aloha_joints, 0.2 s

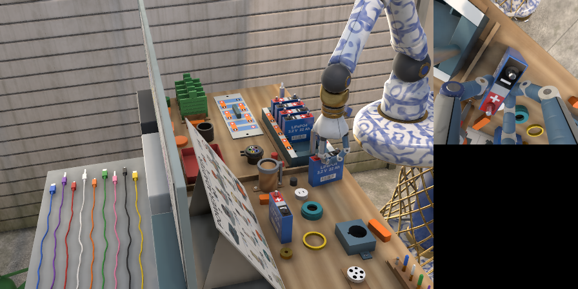R joints -18 22 16 115 -8 44 -59, 407 213 84, 0 0 -100, -14 99 0, 18, tips 0 -28 146, 8 10 141, -4 10 142. Torso joints 532. Base. Camera 873 1210 838, -12 -83 -54, -98 18 -5
[-0.311, 0.385, 0.280, 2.001, -0.143, 0.774, -1.037, 0.13, 0.000, -0.028, 0.146, 0.008, 0.010, 0.141, -0.004, 0.010, 0.142, 0.532, 0.000, 0.000, 0.000]

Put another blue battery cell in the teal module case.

[-0.311, 0.384, 0.281, 2.001, -0.143, 0.776, -1.038, 0.02, 0.000, 0.002, 0.133, -0.010, -0.006, 0.127, 0.016, -0.009, 0.124, 0.532, 0.000, 0.000, 0.000]
